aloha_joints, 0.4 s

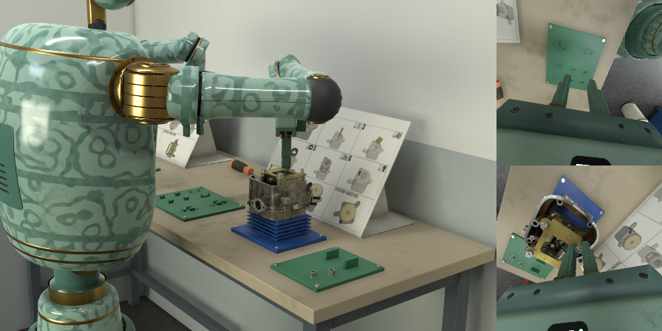R joints 94 31 -86 100 -130 112 73, 486 -121 174, 1 0 -100, 65 76 0, 12. L joints 94 41 -80 123 134 -122 34, 395 149 212, 0 1 -100, -100 0 0, 30. Torso joints 314. Base. Camera -551 -1404 606, 57 78 -26, 81 -58 1
[1.639, 0.717, -1.392, 2.146, 2.333, -2.133, 0.589, 0.27, 1.641, 0.542, -1.510, 1.743, -2.273, 1.960, 1.268, 0.11, 0.314, 0.000, 0.000, 0.000]

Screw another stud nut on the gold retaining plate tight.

[1.639, 0.718, -1.392, 2.147, 2.333, -2.133, 0.589, 0.27, 1.545, 0.533, -1.388, 1.746, -2.406, 2.083, 2.056, 0.00, 0.314, 0.000, 0.000, 0.000]
